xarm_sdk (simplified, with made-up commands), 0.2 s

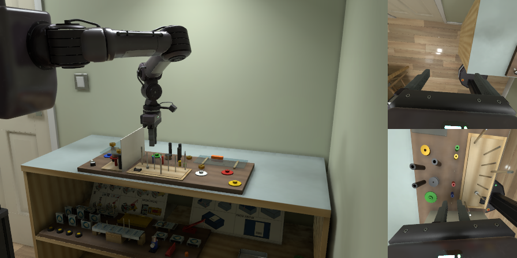R 504 -239 107, -1 0 -100, -99 -17 1, 23. L 483 422 289, 0 0 -100, 0 -100 0, 110. Base. Camera -648 -799 497, 92 31 -25, 32 -95 0
right.set_servo_cartesian([504.3, -239.3, 107.0, 179.5, 0.2, -80.1])
right.set_gripper_position(176)
left.set_servo_cartesian([482.9, 421.6, 288.8, -180.0, 0.2, 0.0])
left.set_gripper_position(850)
base.move(0.0, 0.0, 0.0)

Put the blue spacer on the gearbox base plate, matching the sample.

right.set_servo_cartesian([504.0, -240.0, 80.4, 179.8, 0.0, -80.1])
left.set_servo_cartesian([480.9, 421.2, 289.6, -179.9, 0.1, 0.0])
base.move(0.0, -0.1, 0.0)
